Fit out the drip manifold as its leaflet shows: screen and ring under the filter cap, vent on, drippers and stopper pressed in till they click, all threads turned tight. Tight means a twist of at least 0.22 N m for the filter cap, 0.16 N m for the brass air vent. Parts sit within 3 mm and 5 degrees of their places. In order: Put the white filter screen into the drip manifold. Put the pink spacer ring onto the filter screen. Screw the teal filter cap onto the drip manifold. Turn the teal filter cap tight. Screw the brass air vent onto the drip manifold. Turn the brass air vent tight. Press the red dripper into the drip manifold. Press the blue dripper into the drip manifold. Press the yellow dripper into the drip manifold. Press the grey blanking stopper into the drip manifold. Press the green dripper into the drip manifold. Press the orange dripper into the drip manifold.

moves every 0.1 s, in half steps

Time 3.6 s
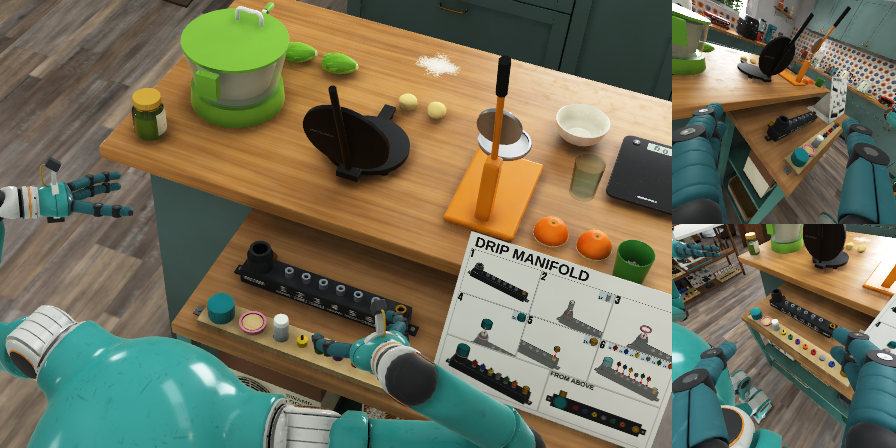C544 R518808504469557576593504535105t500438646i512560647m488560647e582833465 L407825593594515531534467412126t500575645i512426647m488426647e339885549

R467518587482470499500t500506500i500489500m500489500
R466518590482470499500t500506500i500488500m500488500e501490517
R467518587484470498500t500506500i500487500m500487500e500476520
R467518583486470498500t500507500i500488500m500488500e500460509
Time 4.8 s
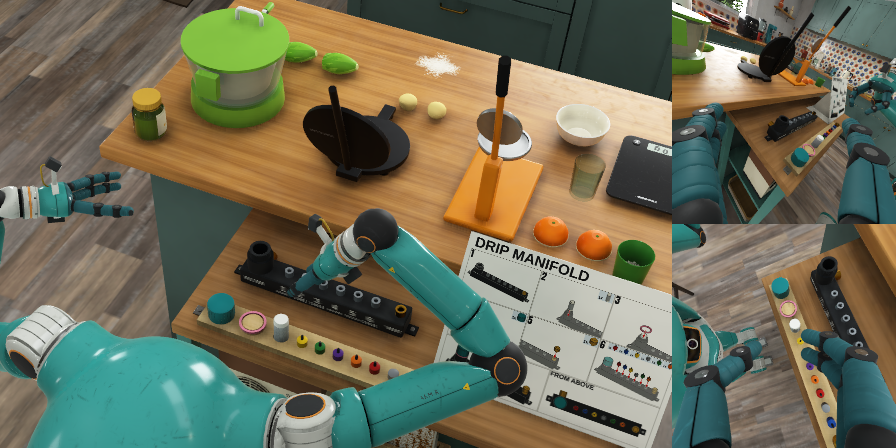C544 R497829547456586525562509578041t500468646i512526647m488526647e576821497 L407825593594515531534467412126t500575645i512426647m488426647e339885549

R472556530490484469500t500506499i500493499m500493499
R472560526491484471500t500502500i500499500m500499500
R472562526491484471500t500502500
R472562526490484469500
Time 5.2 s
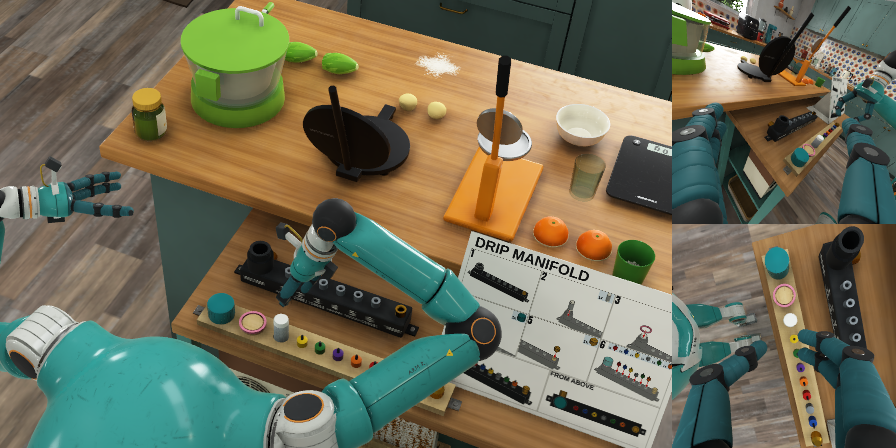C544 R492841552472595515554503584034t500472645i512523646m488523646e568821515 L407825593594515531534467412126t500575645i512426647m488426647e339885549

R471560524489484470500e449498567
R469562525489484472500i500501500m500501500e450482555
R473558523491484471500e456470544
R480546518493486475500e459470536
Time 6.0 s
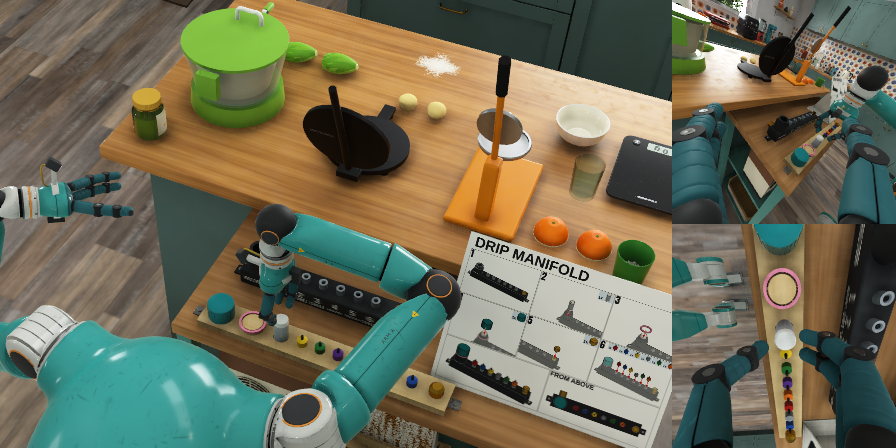C544 R484864559501600501538498593034t500474645i512525647m488525647e552819532 L407825593594515531534467412126t500575645i512426647m488426647e339885549

hold
hold
R504508500
R508516499503500501500
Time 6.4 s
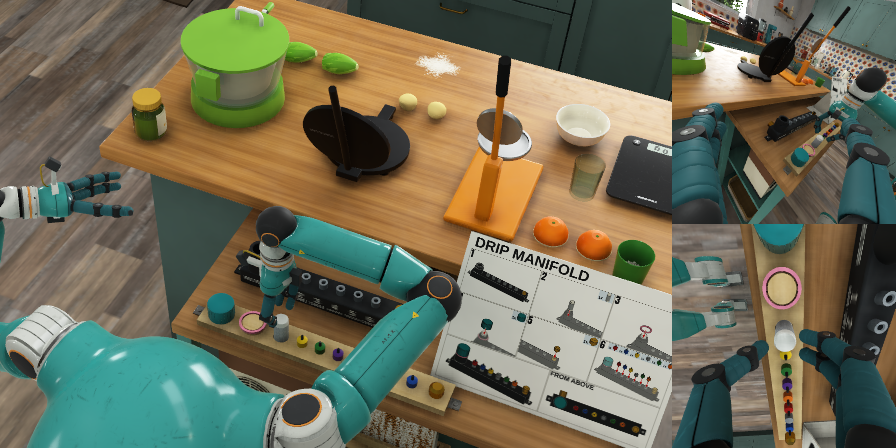C544 R484864559501600502538498593034t500474645i512525647m488525647e552820531 L407825593594515531534467412126t500575645i512426647m488426647e339885549

R506522499
R502524499t500504500i500496500m500496500
R500518500t500505500i500495500m500495500
R500510500t500505500
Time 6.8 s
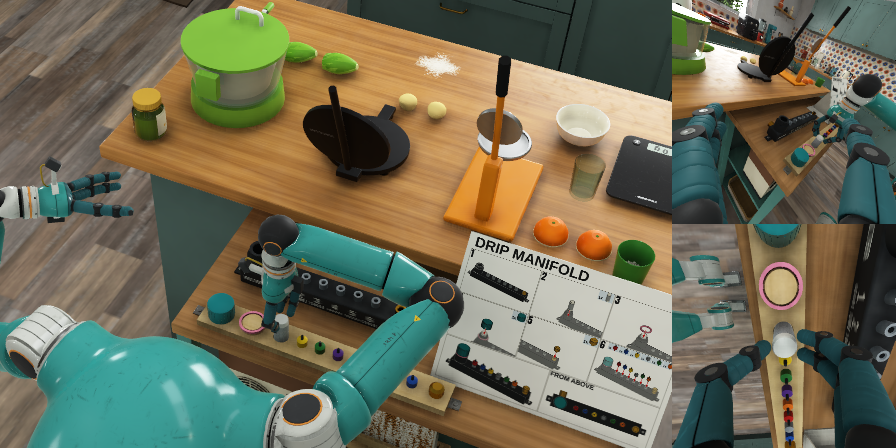C544 R485869559501600503538497592027t500478645i512521647m488521647e554822531 L407825593594515531534467412126t500575645i512426647m488426647e339885549

Rt500505500i500495500m500495500
Rt500505500i500495500m500495500
Rt500499500i500495500m500500499
R500498500t500503499i500498499m500498499
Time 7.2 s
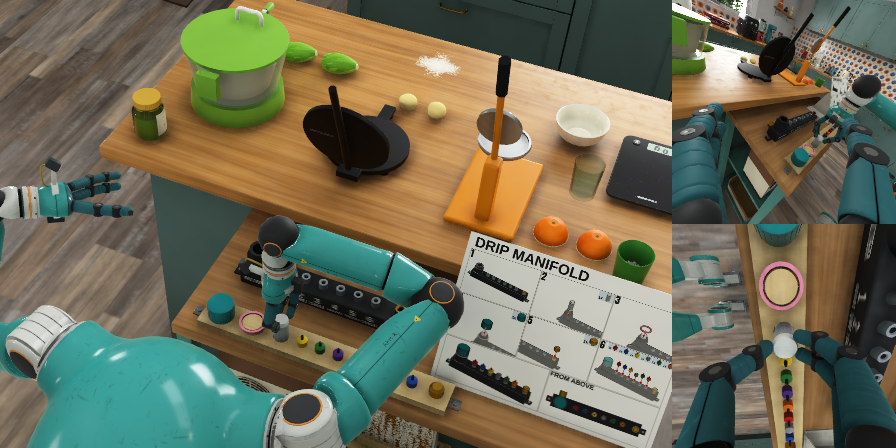C544 R485869559501600503538497592023t500479646i512518647m488520647e554823531 L407825593594515531534467412126t500575645i512426647m488426647e339885549

R500484500t500509497i500494498m500493498
R501464502t500516494i500491497m500489497
R499438507t500513495i500493497m500491497e491456500 Le500498500
R497420512i500492497m500491497e486428498 Le500500500
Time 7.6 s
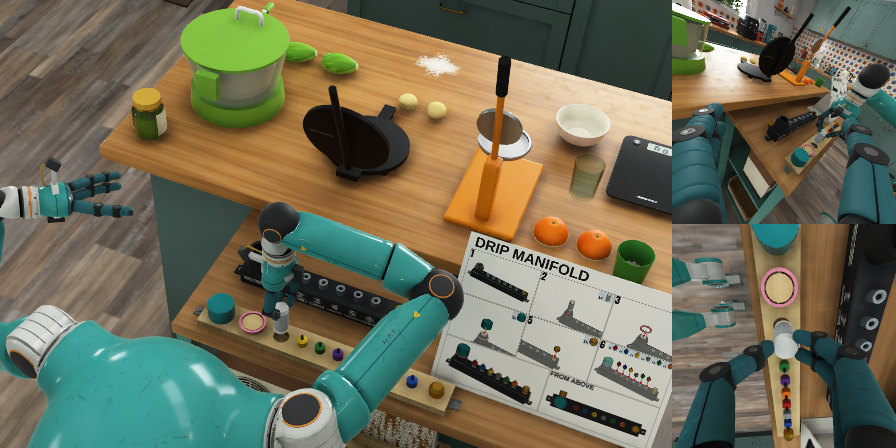C544 R485859560501600503538497592020t500481645i512518646m488519646e553818531 L407825593594515531534467412126t500575645i512426647m488426647e339885549

R490418531t500511496m500490497e476434504
R484430551e462442513
R479452571e452450520
R476472583e443472530
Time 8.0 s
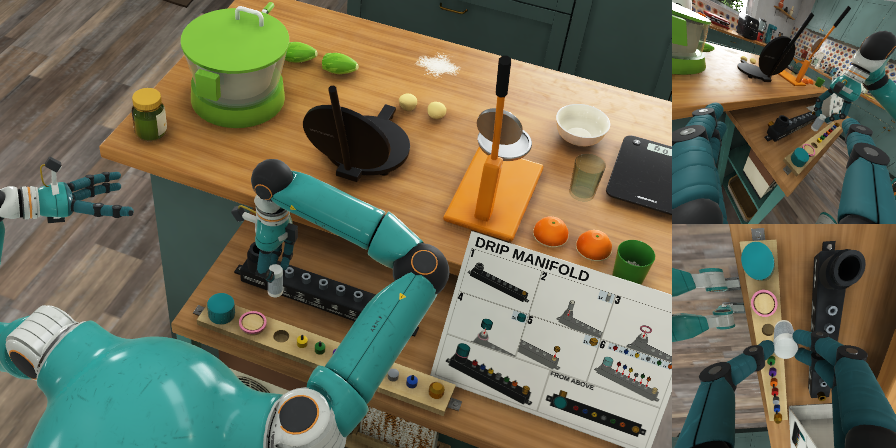C544 R481846572501600502538498593020t500481645i512518646m488519646e545804533 L407825593594515531534467412126t500575645i512426647m488426647e339885549

R474486588t500512496i500491497e439492536
R474498588t500513495i500490497m500488497
R474502588t500515494i500489496m500487496
R475502586t500516494i500488496
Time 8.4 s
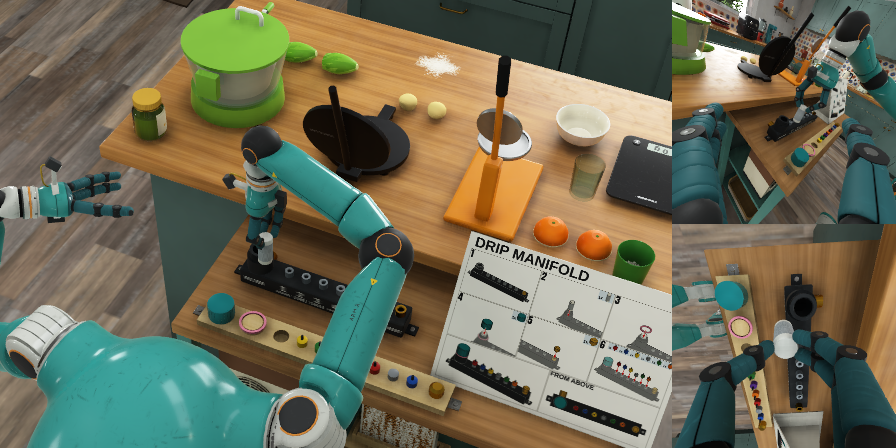C544 R476845589501600501538499593020t500481645i512517646m488519647e531804541 L407825593594515531534467412126t500575645i512426647m488426647e339885549

R478500569
R486502548
R494502525504500498500
hold
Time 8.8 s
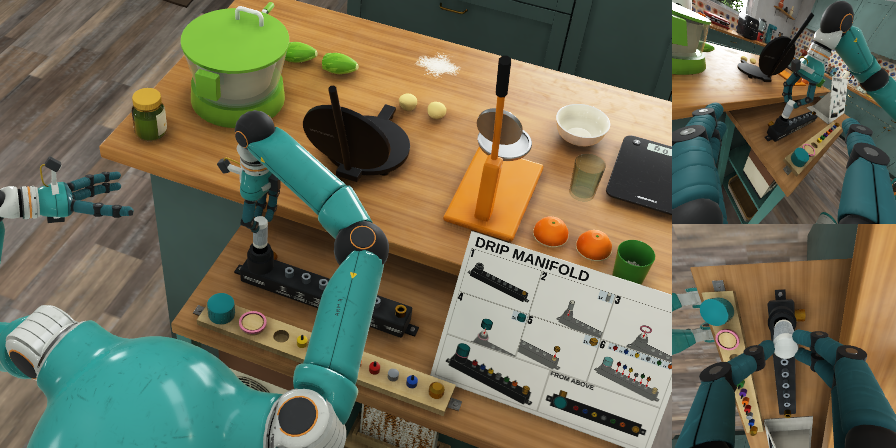C544 R472845600501600502538498593020t500482645i512517646m488519647e520804544 L407825593594515531534467412126t500575645i512426647m488426647e339885549

hold
hold
R498510496501500497500
R498522495503500497500
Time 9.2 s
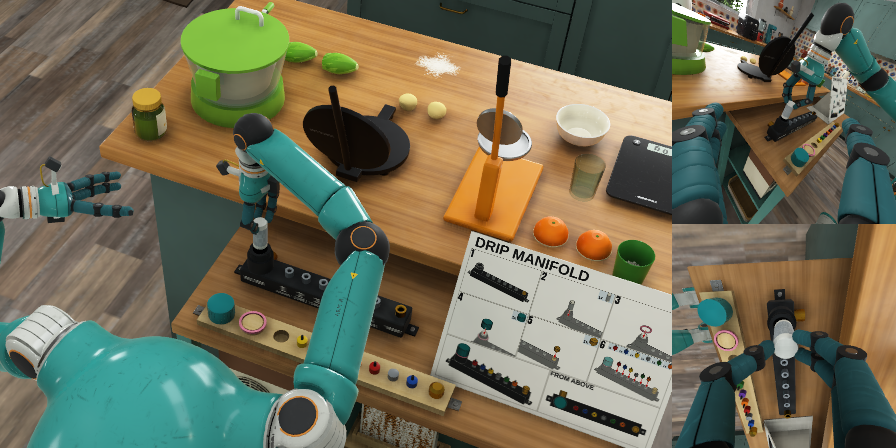C544 R472847600502600503538496593020t500482645i512517646m488519647e521804544 L407825593594515531534467412126t500575645i512426647m488426647e339885549

R498528496
R499530498
R500544500
R500554500
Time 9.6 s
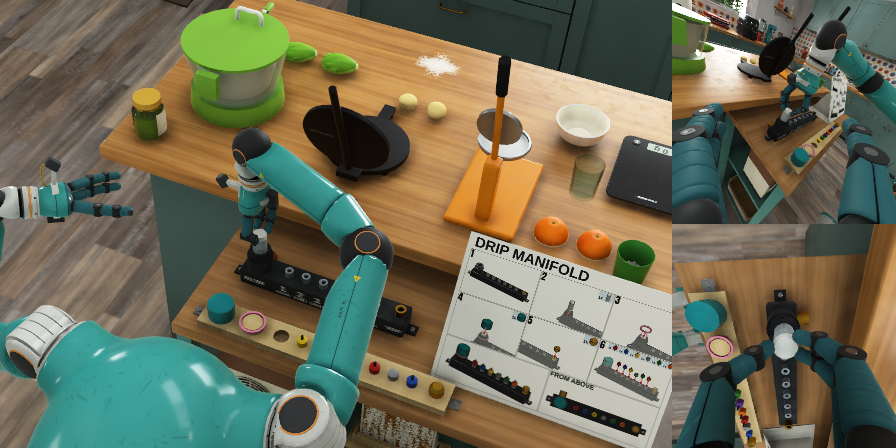C544 R472855599503600504538495592020t500482645i512517646m488519647e523808545 L407825593594515531534467412126t500575645i512426647m488426647e339885549

R500546500
R500528500
R499512498
R500504500
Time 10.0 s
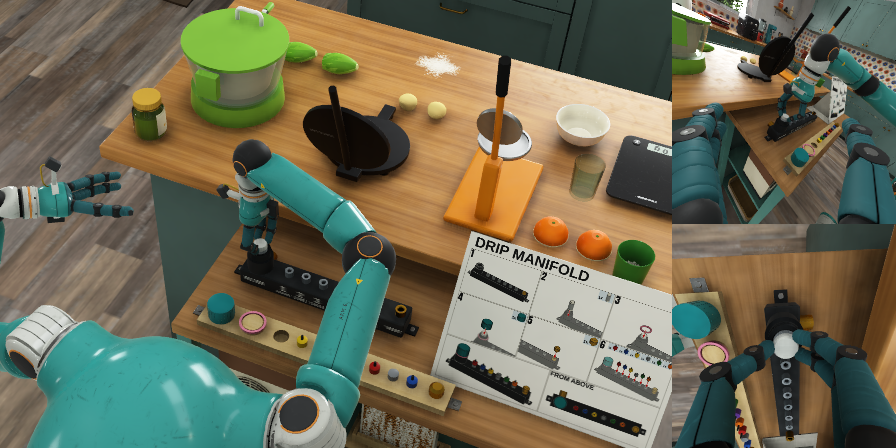C544 R472860599503600504538495592020t500482645i512517646m488519647e524811545 L407825593594515531534467412126t500575645i512426647m488426647e339885549

hold
hold
Rt500512496i500491497m500490497
R500500500499498498500t500504499i500497499m500496499
Rt500499500i500501500m500501500
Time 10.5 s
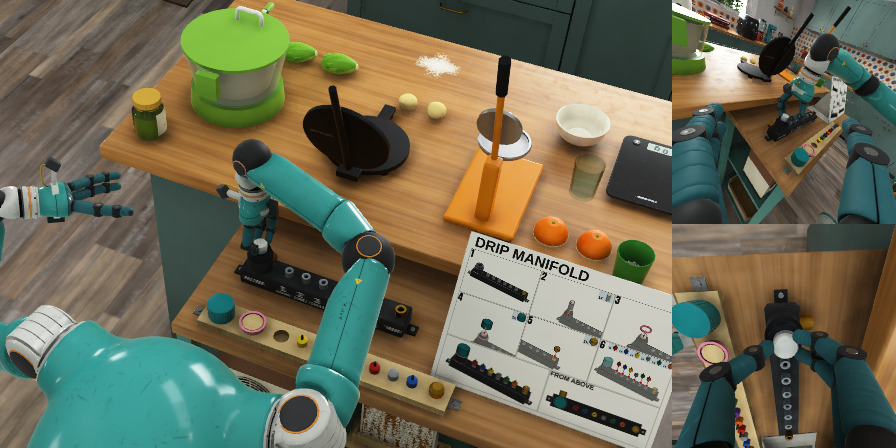C544 R472860599503600504537495593021t500481646i512518646m488519647e524811546 L407825593594515531534467412126t500575645i512426647m488426647e339885549

Rt500498500i500502500m500502500
Rt500497500i500503500m500503500
R500498500t500496500i500504500m500504500
R500484500t500495500i500505500m500505500
R500466496m500503500
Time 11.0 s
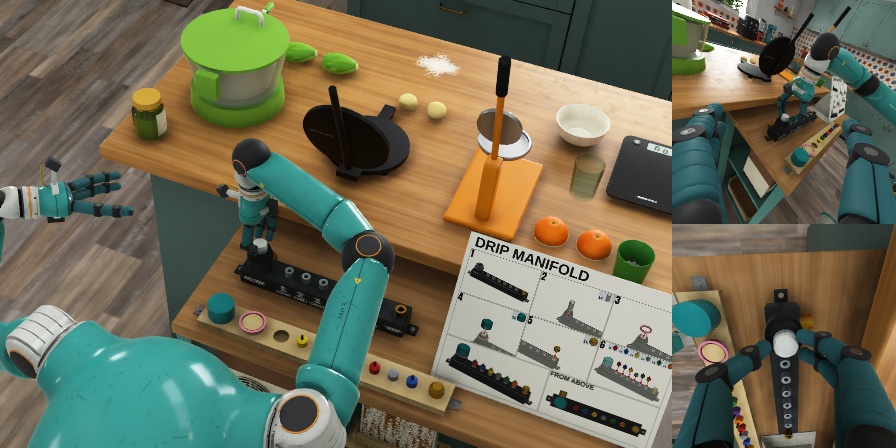C544 R472859599503600504537495593030t500476646i512522646m488524647e523811545 L407825593594515531534467412126t500575645i512426647m488426647e339885549

R498466472498500501500t500490500i500511500m500509500
R498476446499500503500t500485500i500515500m500514500
R498500427499500503500i500514500
R497524416496502502500
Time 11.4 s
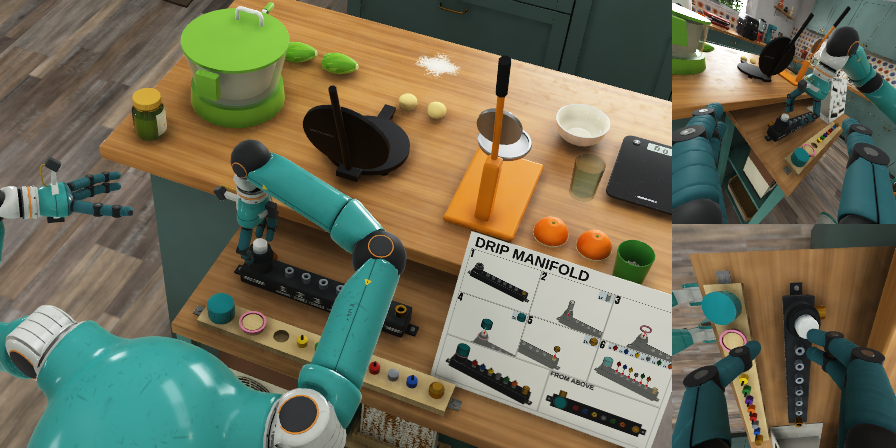C544 R471855589502600504537496593055t500463646i512535647m488535647e530808543 L407825593594515531534467412126t500575645i512426647m488426647e339885549

R496536414495502502500i500504500e546510481
R496538414495500504500
R497544420495500504500
R497550431
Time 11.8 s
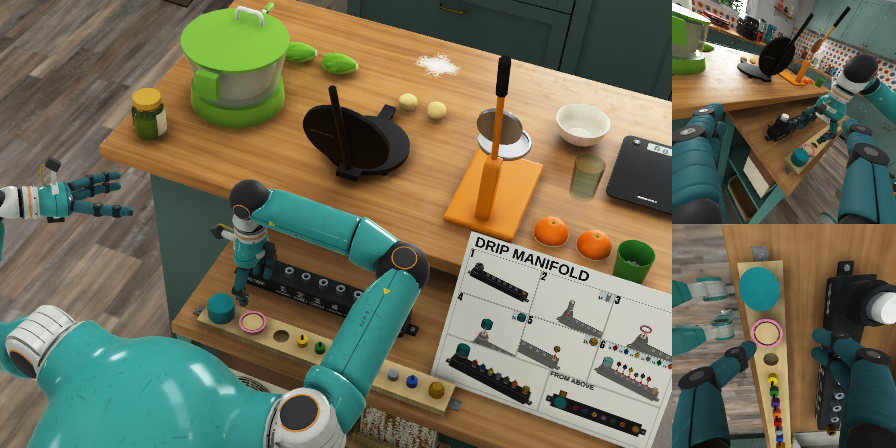C544 R471863570500600501538499593062t500460646i512539647m488539647e539812539 L407825593594515531534467412126t500575645i512426647m488426647e339885549

R497548460
R500540485
R500524496
hold
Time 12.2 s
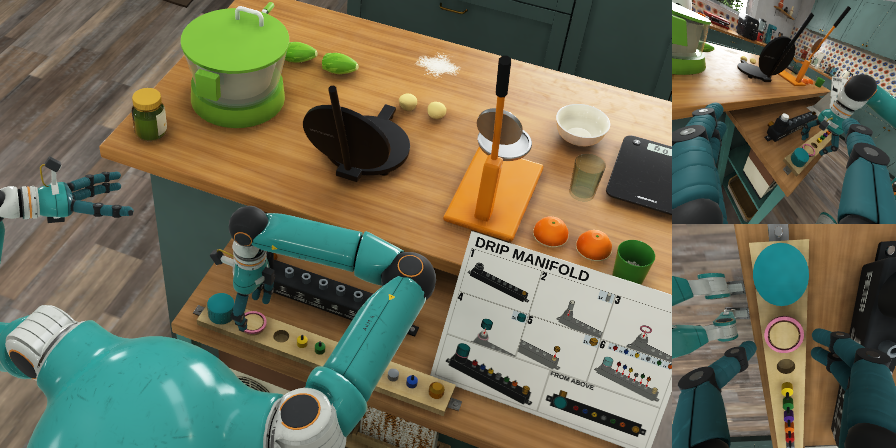C544 R471871565500600501538499593062t500460646i512539647m488539647e541816539 L407825593594515531534467412126t500575645i512426647m488426647e339885549

hold
hold
R500516500
R500530500
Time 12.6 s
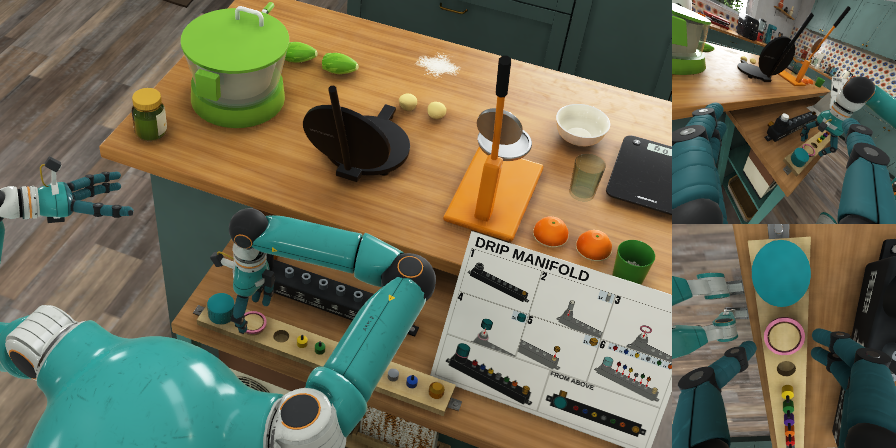C544 R471874565500600500538500593062t500460646i512539647m488539647e541817539 L407825593594515531534467412126t500575645i512426647m488426647e339885549

R500532500
R500526500t500504500i500496500m500496500
R500518500t500505500i500495500m500495500
R500510500t500505500i500495500
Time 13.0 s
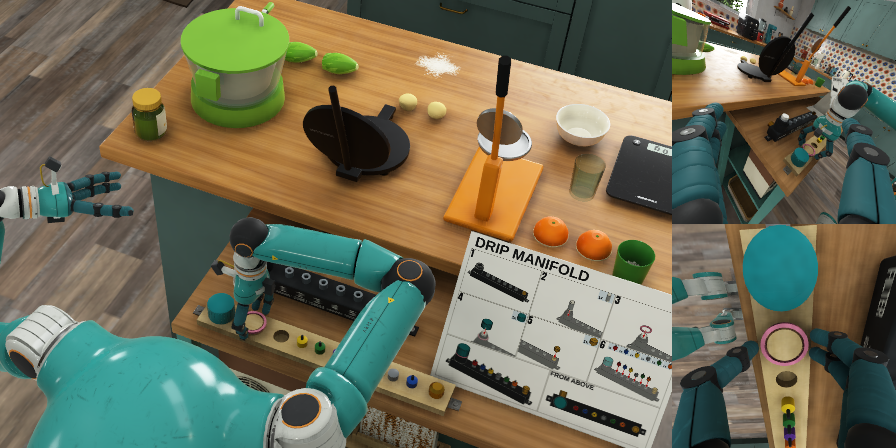C544 R471879565500600501538500593055t500464646i512536647m488535647e541820539 L407825593594515531534467412126t500575645i512426647m488426647e339885549

R500504500t500505500i500495500m500495500
Rt500505500i500495500m500495500
Rt500505500i500495500m500494500
Rt500501500i500499500m500499500
Rt500506499i500496499m500496499
R500498500t500512497i500492498m500492498
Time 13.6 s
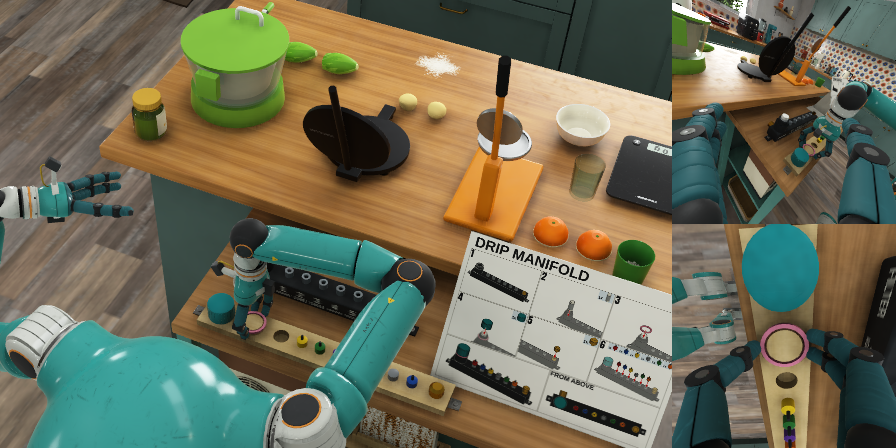C544 R471879565500600501538500593049t500466646i512532647m488532647e542821539 L407825593594515531534467412126t500575645i512426647m488426647e339885549

R500482500t500515496i500490498m500489497
R498460501
R499436507t500514497i500489498m500489498e495458498
R501420517
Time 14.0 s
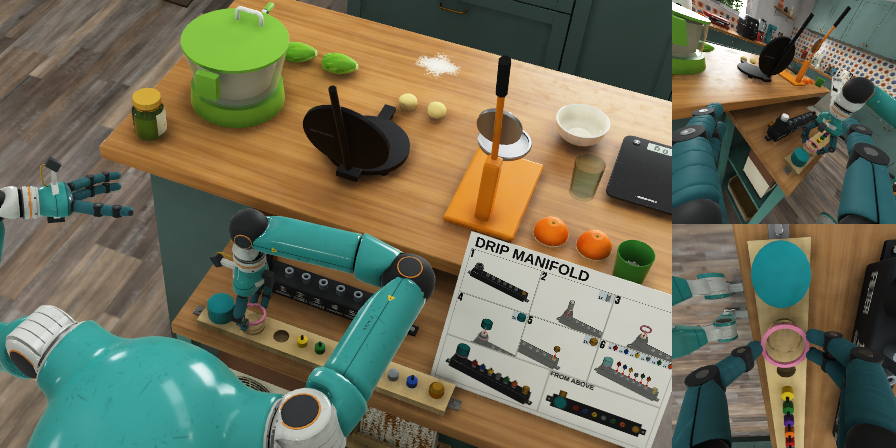C544 R470873565500600500538500593047t500468645i512532646m488532647e541815539 L407825593594515531534467412126t500575645i512426647m488426647e339885549

R502420539
R503434560
R505458579
R504480591
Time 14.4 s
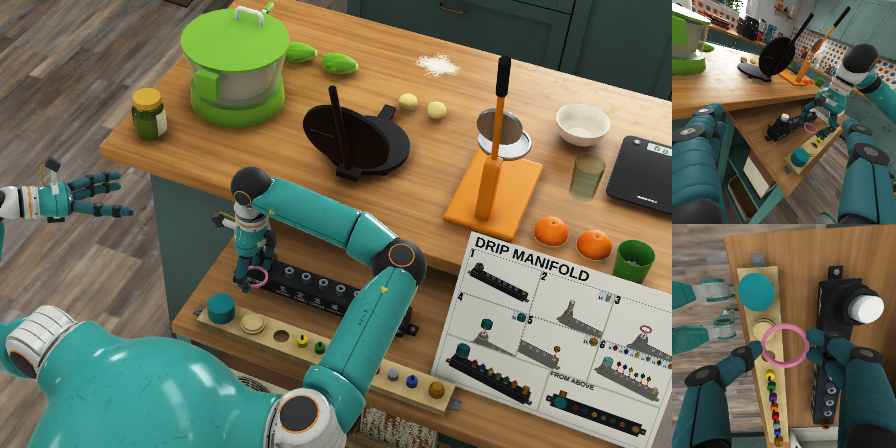C544 R471856577499600500538500593047t500468645i512531646m488532647e536809540 L407825593594515531534467412126t500575645i512426647m488426647e339885549

R505494594
R505498590
R504500573
R501502552
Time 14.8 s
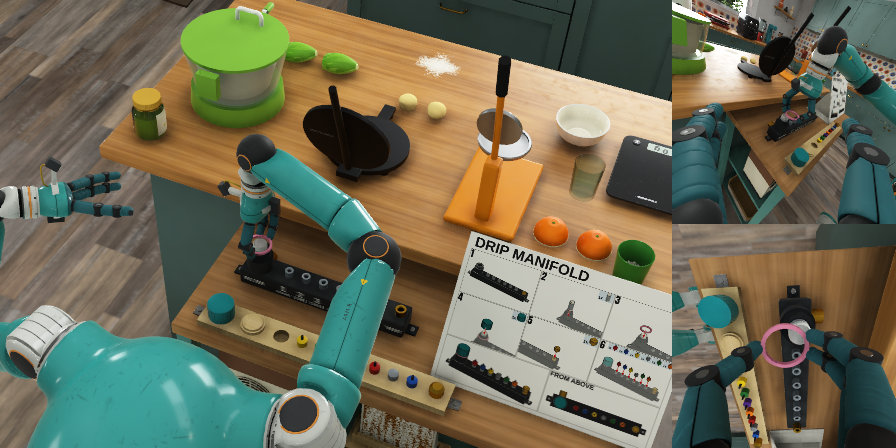C544 R472856596499600499538501593047t500468645i512531646m488532647e525810545 L407825593594515531534467412126t500575645i512426647m488426647e339885549

R501502526
hold
R501500502502502499500
hold
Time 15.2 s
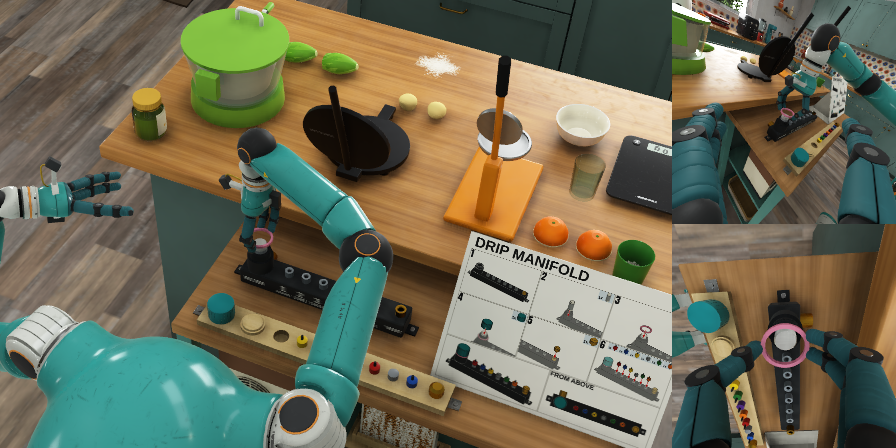C544 R472856599500600500538500592047t500468645i512531646m488532647e523810546 L407825593594515531534467412126t500575645i512426647m488426647e339885549

R500500500
R499502498502500499500
R499512498508500499500
R499524498515500495500
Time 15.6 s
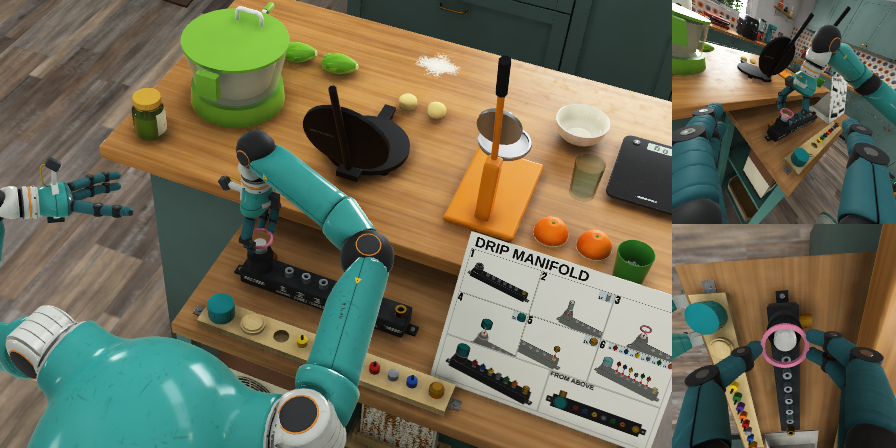C544 R472857599500600503539497592047t500468645i512531646m488532647e524810545 L407825593594515531534467412126t500575645i512426647m488426647e339885549

R498528496517500494500
R498526495515500495500
R498518496
R499510498502500499500
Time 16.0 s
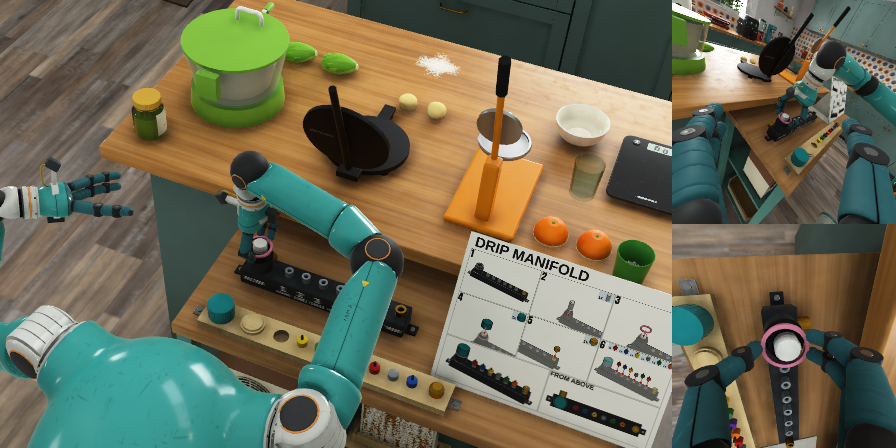C544 R472862599504599513538486591047t500468645i512531646m488532647e527812544 L407825593594515531534467412126t500575645i512426647m488426647e339885549

R501506502
R502504504
hold
R501502502496500502500
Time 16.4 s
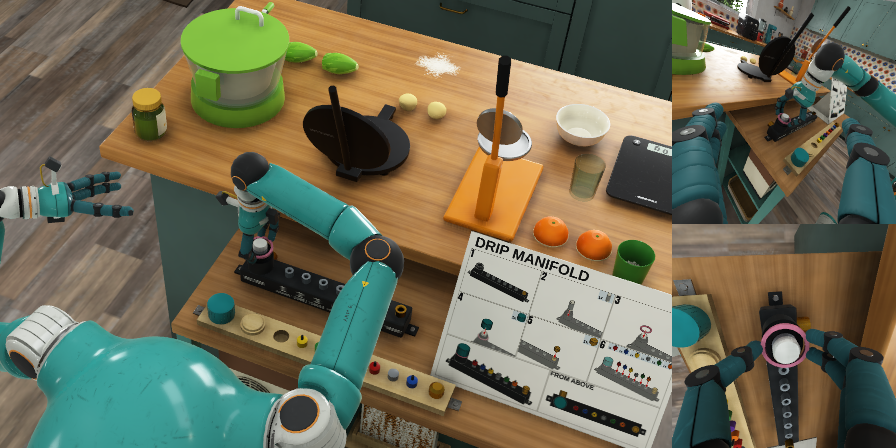C544 R472863599504599513538486591047t500468645i512531646m488532647e527812544 L407825593594515531534467412126t500575645i512426647m488426647e339885549

R501504502491500504500
R501504502487500506500
R501504502487500506500
R501504502488500503500
